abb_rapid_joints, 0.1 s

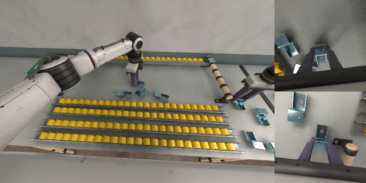R joints 64 66 -73 68 83 -80 1, 478 -533 21, 0 0 -100, 1 100 0, 40. L joints 74 2 -79 47 71 -86 -61, 577 38 21, 0 0 -100, 97 -26 0, 40. Torso joints 386. Base. Head 3 54. Camera 143 4 525, 58 3 -81, 5 -100 0
T_ROB_R: MoveAbsJ [64.2,65.9,-72.7,67.6,82.8,-80.2,1.2], vmax, fine, tool0;
T_ROB_R: g_MoveTo 39.6;
T_ROB_L: MoveAbsJ [73.5,2.2,-79.1,47.4,71.0,-86.1,-60.7], vmax, fine, tool0;
T_ROB_L: g_MoveTo 39.5;
Set_torso [386.0];
Set_base [0.0,0.0,0.0];
Set_head [2.8,54.4];

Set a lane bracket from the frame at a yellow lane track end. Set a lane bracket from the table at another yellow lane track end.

T_ROB_R: MoveAbsJ [66.1,67.2,-71.6,69.8,82.7,-83.3,4.1], vmax, fine, tool0;
T_ROB_R: g_MoveTo 0.9;
T_ROB_L: MoveAbsJ [75.1,4.9,-77.8,52.8,71.7,-89.3,-58.5], vmax, fine, tool0;
T_ROB_L: g_MoveTo 0.4;
Set_base [0.3,0.0,0.0];
Set_head [3.0,54.3];
